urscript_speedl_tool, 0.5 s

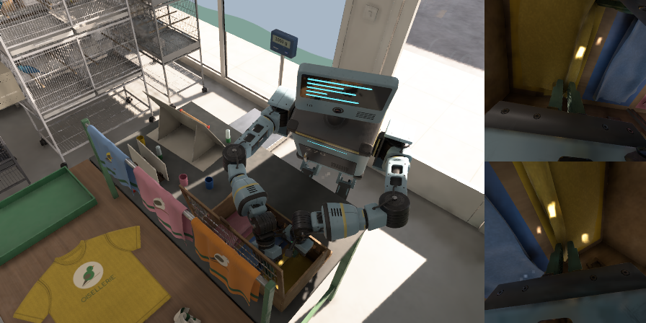R 105 1213 602, 12 88 -47, 65 -42 -63, 10. L 203 1216 689, -4 100 4, -72 -5 69, 10. Base. Camera 1242, 0 72 70, 100 0 0

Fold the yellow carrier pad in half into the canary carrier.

speedl(in_tool([-0.005, 0.006, -0.011, 0.00, 0.00, 0.00]), a=5) # right
rq_move(183) # right
speedl(in_tool([0.000, 0.002, -0.015, 0.00, 0.00, 0.00]), a=5) # left
rq_move(183) # left
set_base([0.000, 0.000, 0.000])
